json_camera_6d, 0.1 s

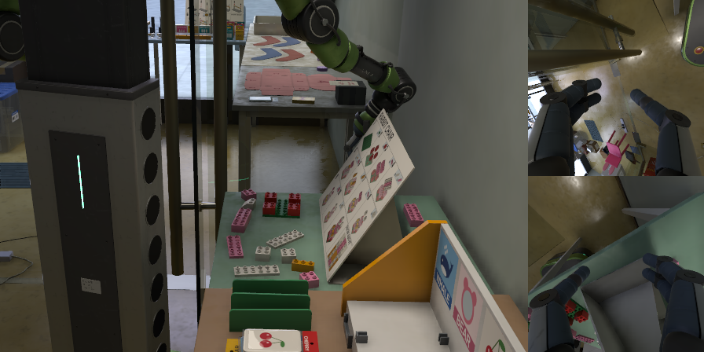R 288 -27 1666, 1 97 25, 90 10 -41, 74, tips 0 -46 145, 12 45 147, -12 45 147. L -382 -187 1702, 23 61 75, -41 77 -50, 41, tips 0 29 145, 12 -28 147, -12 -28 147. Base. Camera 1436, 2 -93 -37
{"right": {"position": [0.288, -0.027, 1.666], "rotation": [0.426, -0.233, 0.874, 0.905, 0.101, -0.414], "gripper": 0.074, "thumb": [0.000, -0.046, 0.145], "index": [0.012, 0.045, 0.147], "middle": [-0.012, 0.045, 0.147]}, "left": {"position": [-0.382, -0.187, 1.702], "rotation": [0.883, 0.190, -0.429, -0.406, 0.766, -0.499], "gripper": 0.041, "thumb": [0.000, 0.029, 0.145], "index": [0.012, -0.028, 0.147], "middle": [-0.012, -0.028, 0.147]}, "base": [0.000, 0.000, 0.000]}

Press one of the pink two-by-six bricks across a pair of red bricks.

{"right": {"position": [0.329, -0.018, 1.649], "rotation": [0.723, -0.148, 0.674, 0.690, 0.192, -0.698], "gripper": 0.075, "thumb": [0.000, -0.047, 0.145], "index": [0.012, 0.045, 0.147], "middle": [-0.012, 0.045, 0.147]}, "left": {"position": [-0.382, -0.187, 1.702], "rotation": [0.884, 0.190, -0.428, -0.406, 0.766, -0.498], "gripper": 0.041, "thumb": [0.000, 0.029, 0.146], "index": [0.012, -0.029, 0.146], "middle": [-0.012, -0.029, 0.146]}, "base": [0.000, 0.000, -0.001]}
